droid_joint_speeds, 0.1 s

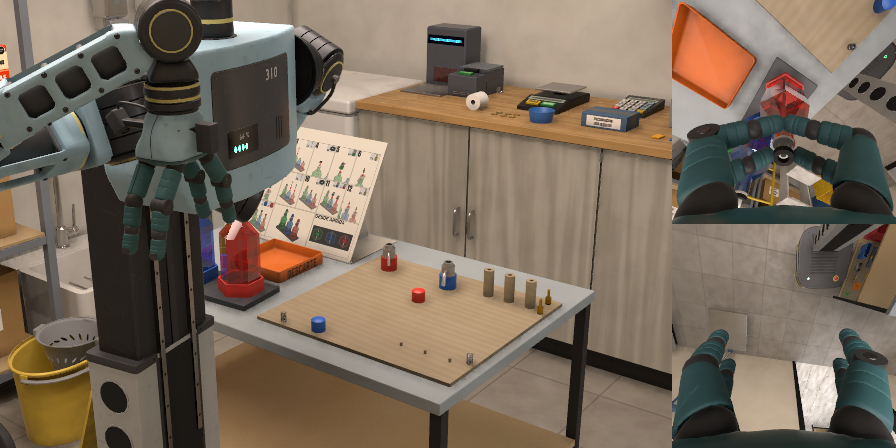R joints 108 104 -70 142 -62 115 134, 240 -341 485, 0 0 -100, 0 100 0, 112, tips 19 -66 131, 19 66 131, -19 66 131, -19 -66 131. L joints -27 -13 124 110 29 -112 1, -218 449 205, -5 -2 -100, 46 -89 0, 0, tips 19 6 109, 19 -7 108, -19 -17 108, -19 16 108. Torso joints 858. Base. Camera 880 -1137 839, -46 82 -33, 88 48 -1

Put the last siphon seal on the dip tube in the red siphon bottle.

[0.00, 0.00, 0.00, 0.00, 0.00, 0.00, 0.00, 0.00, 0.000, 0.000, 0.000, 0.000, 0.000, 0.000, 0.000, 0.000, 0.000, 0.000, 0.000, 0.000, 0.03, -0.07, 0.01, 0.04, 0.01, 0.06, -0.45, 1.00, 0.000, 0.000, 0.000, 0.000, 0.000, 0.000, 0.000, 0.000, 0.000, 0.000, 0.000, 0.000, -0.001, 0.000, 0.000, 0.00]
